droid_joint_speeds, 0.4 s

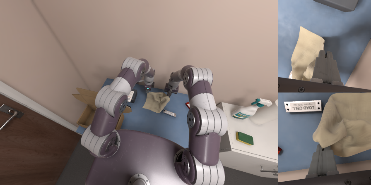R joints -11 52 17 74 0 38 11, 532 -102 943, 0 0 -100, 1 100 0, 2. L joints -14 49 22 70 0 38 -71, 529 74 948, 1 0 -100, 100 9 1, 2. Torso joints 814. Base. Camera 14 17 1678, 55 14 -82, 24 -97 0

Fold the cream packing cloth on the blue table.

[0.01, -0.51, 0.09, 0.45, 0.00, -0.03, -0.01, 0.97, -0.04, -0.48, 0.08, 0.40, 0.00, -0.01, 0.18, 0.97, 0.000, 0.000, 0.000, 0.000]
